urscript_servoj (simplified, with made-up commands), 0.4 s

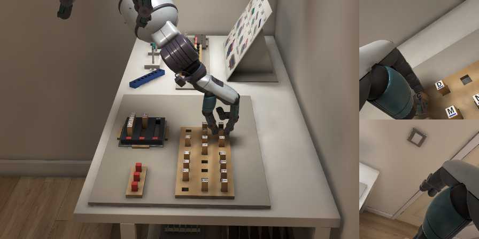R joints 99 50 -64 114 -114 94 -123, 669 -182 522, 0 0 -100, 100 0 0, 119, tips 21 -14 152, 30 130 154, 6 130 155. L joints 96 43 -120 81 45 -41 82, 817 314 53, 1 2 -100, -98 -20 -1, 1, tips 21 -42 153, 24 -73 155, 9 -54 92. Torso joints 552. Camera 984 -1036 768, -19 87 -45, 98 21 -1
right: servoj([1.7256, 0.8726, -1.1253, 1.9839, -1.9928, 1.6425, -2.1423])
right: rq_move(0)
right: set_thumb([0.021, -0.014, 0.152])
right: set_index([0.030, 0.130, 0.154])
right: set_middle([0.006, 0.130, 0.155])
left: servoj([1.6723, 0.7453, -2.0917, 1.4192, 0.7796, -0.7238, 1.4375])
left: rq_move(252)
left: set_thumb([0.021, -0.042, 0.153])
left: set_index([0.024, -0.073, 0.155])
left: set_middle([0.009, -0.054, 0.092])
set_torso([0.552])

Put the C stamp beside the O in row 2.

right: servoj([1.7291, 0.8736, -1.1230, 1.9862, -1.9915, 1.6446, -2.1417])
left: servoj([1.7236, 0.7638, -2.1100, 1.4637, 0.8028, -0.7434, 1.4312])
left: rq_move(255)
left: set_thumb([0.022, -0.052, 0.150])
left: set_index([0.025, -0.065, 0.152])
left: set_middle([0.009, -0.053, 0.085])
